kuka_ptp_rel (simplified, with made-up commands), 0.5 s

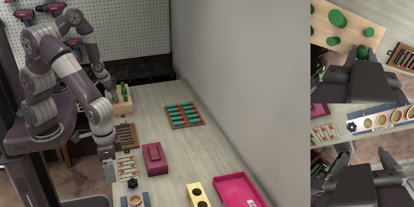R joints 47 23 -4 118 0 43 -47, 305 -451 224, 0 0 -100, 0 -100 0, 94. L joints 13 4 43 126 -3 -11 2, 342 249 102, 30 6 -95, 20 -98 0, 34. Torso joints 763. Base. Camera 368 -1106 843, 13 85 -52, 98 -18 -6

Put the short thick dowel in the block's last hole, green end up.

L: PTP_REL {A1 -0.01, A2 1.95, A3 1.60, A4 -1.32, A5 0.47, A6 -2.23, A7 -0.47}
L: GRIP(0.0)
